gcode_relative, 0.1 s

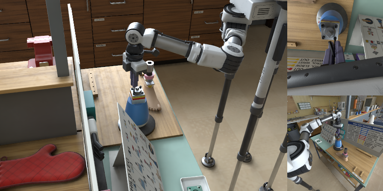R 755 205 1062, 1 0 -100, -30 96 -1, 4. Base. Camera 988 1281 1865, -19 -76 -62, -97 23 3

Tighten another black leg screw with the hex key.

G91 G1 X-0.1 Y0.9 Z4.0 A-0.4 B-0.1 C-2.4 S0.2
